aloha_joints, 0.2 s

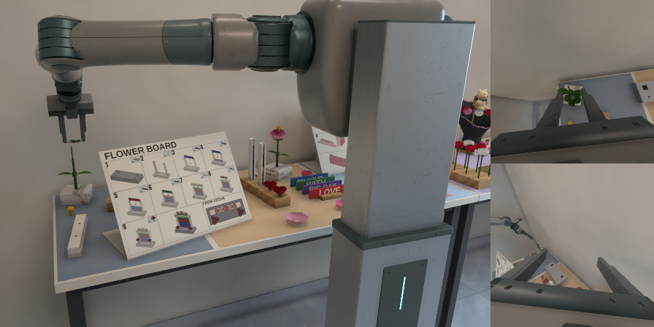R joints 45 34 -15 117 -104 72 7, 658 -128 485, 51 79 -35, 76 -60 -25, 128. L joints 93 79 -109 82 -92 43 10, 642 689 238, 51 4 -86, 9 -100 0, 45. Torso joints 804. Base. Camera -806 600 585, 90 -32 -31, -33 -94 1
[1.623, 1.383, -1.905, 1.427, -1.610, 0.756, 0.173, 0.35, 0.779, 0.591, -0.267, 2.040, -1.810, 1.264, 0.128, 1.00, 0.804, 0.000, 0.000, 0.000]

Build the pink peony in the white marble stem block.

[1.605, 1.378, -1.910, 1.425, -1.621, 0.732, 0.189, 0.33, 0.779, 0.591, -0.267, 2.040, -1.810, 1.263, 0.128, 1.00, 0.804, 0.000, 0.000, -0.001]
